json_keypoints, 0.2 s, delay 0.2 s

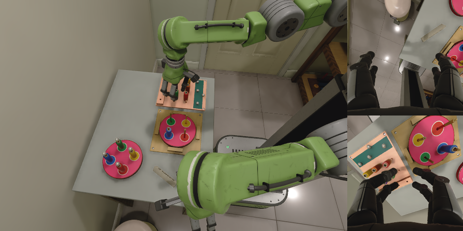R 513 -56 124, -1 0 -100, 47 88 -1, 33, tips 18 -24 146, 18 24 146, -18 24 146, -18 -24 146. L 426 331 164, -1 0 -100, 37 -93 0, 126, tips 18 74 147, 18 -74 147, -18 -74 147, -18 74 147. Base. Camera 468 393 696, 6 -51 -86, -99 -11 -1
{"right": {"points": [514.4, -55.6, 244.3, 500.8, -79.5, 124.5, 525.8, -32.9, 124.1], "thumb": [18.2, -24.4, 146.1], "index": [18.4, 24.5, 146.2], "middle": [-18.4, 24.0, 146.2], "ring": [-18.4, -24.1, 146.3]}, "left": {"points": [426.6, 330.5, 284.3, 452.7, 262.6, 164.1, 399.0, 398.5, 164.6], "thumb": [18.4, 74.0, 146.6], "index": [18.4, -74.1, 146.5], "middle": [-18.4, -74.1, 146.5], "ring": [-18.4, 74.1, 146.5]}, "base": [0.0, 0.0, 0.000]}

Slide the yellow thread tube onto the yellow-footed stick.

{"right": {"points": [492.9, -151.9, 218.8, 475.3, -173.8, 99.2, 508.0, -131.8, 98.5], "thumb": [18.2, -24.5, 146.0], "index": [18.4, 25.0, 146.2], "middle": [-18.4, 23.7, 146.4], "ring": [-18.4, -23.6, 146.4]}, "left": {"points": [426.4, 330.6, 284.3, 452.5, 262.9, 164.0, 398.8, 398.8, 164.6]}, "base": [0.1, 0.0, 0.000]}
